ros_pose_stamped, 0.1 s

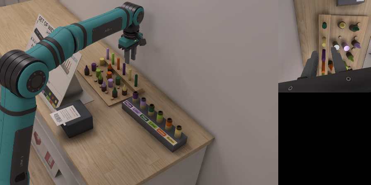R 771 235 157, 0 0 -100, -98 -21 0, 31. Base. Camera 61 -710 971, 48 59 -65, 80 -60 5
pose: {position: {x: 0.7705, y: 0.2353, z: 0.1571}, orientation: {x: 0.779, y: -0.627, z: 0.002, w: 0.001}}
gripper: {position: 0.0305}
base: {forward: 0.0000, left: 0.0000, turn_left: 0.000}

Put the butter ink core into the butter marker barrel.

pose: {position: {x: 0.7707, y: 0.2351, z: 0.1506}, orientation: {x: 0.779, y: -0.627, z: 0.002, w: 0.001}}
base: {forward: -0.0002, left: 0.0000, turn_left: 0.000}
